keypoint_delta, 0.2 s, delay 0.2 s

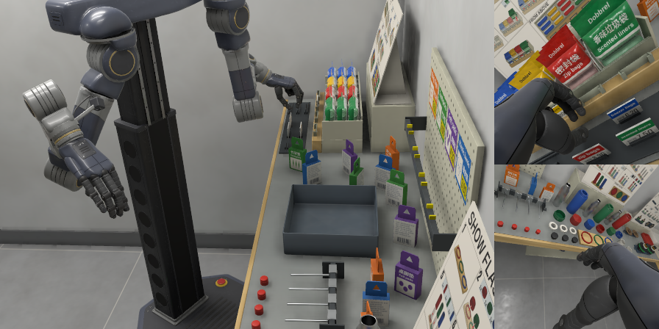R -351 600 995, 0 100 -1, 76 0 -64, 96, tips 15 -12 123, 21 106 124, 4 106 125, -13 107 122, -28 104 102. L 102 809 1914, 29 96 -3, -95 29 11, 16, tips 15 -31 124, 24 -62 125, 7 -61 125, -10 -40 66, -21 -39 59. Base. Camera 1708, -4 48 88, 100 9 0

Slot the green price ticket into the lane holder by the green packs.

R499500499t500500500 L466513455496500499505498498t500500500i500500500m500500500r500500500l500500500 B500500500
